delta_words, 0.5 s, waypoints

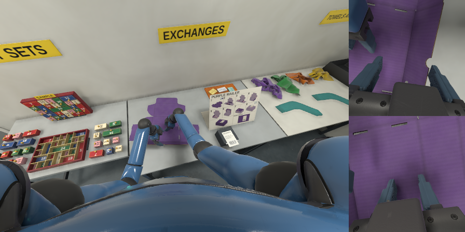R -67 853 452, -42 91 0, -1 -1 100, 45. L -96 794 333, 34 94 3, 0 3 -100, 94. Base. Camera 873, 0 83 55, 100 0 0

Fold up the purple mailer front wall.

R down 13 near 4 tipaway 0 open 1 L right 1 down 16 near 44 tipaway 17 B500500500
